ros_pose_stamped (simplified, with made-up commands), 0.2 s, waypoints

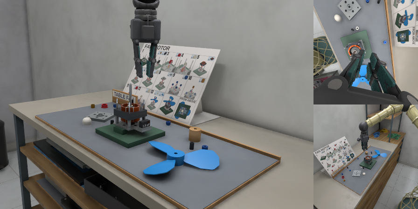R 754 -177 207, 1 0 -100, 69 -72 0, 18. Camera 52 -647 326, 83 50 -26, 52 -85 3
pose: {position: {x: 0.7542, y: -0.1769, z: 0.2074}, orientation: {x: -0.928, y: -0.372, z: -0.004, w: 0.001}}
gripper: {position: 0.0180}

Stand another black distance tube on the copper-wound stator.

pose: {position: {x: 0.7500, y: -0.2228, z: 0.1885}, orientation: {x: -0.938, y: -0.347, z: 0.001, w: 0.001}}
gripper: {position: 0.0210}
